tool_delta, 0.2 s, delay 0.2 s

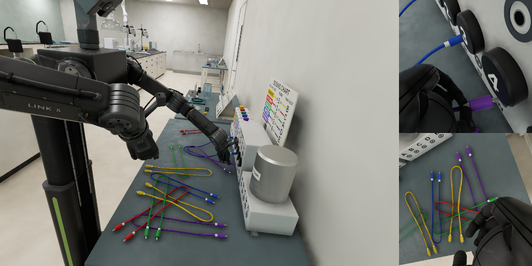R -114 265 508, -19 32 93, 41 88 -22, 11, tips 14 23 91, 15 56 92, 5 37 62, -8 34 55, -18 33 50. L 212 591 931, 39 88 -28, -7 -27 -96, 0, tips 14 -38 91, 15 -52 92, 5 -38 53, -8 -36 47, -18 -35 43. Base. Camera 628, 4 41 91, 100 -9 0

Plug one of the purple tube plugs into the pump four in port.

R500500500t500500500i500499500m500500500r499500500l500500501 L508508503500505499500t502493496i502508497m500500500r500500500l500500500 B500500500
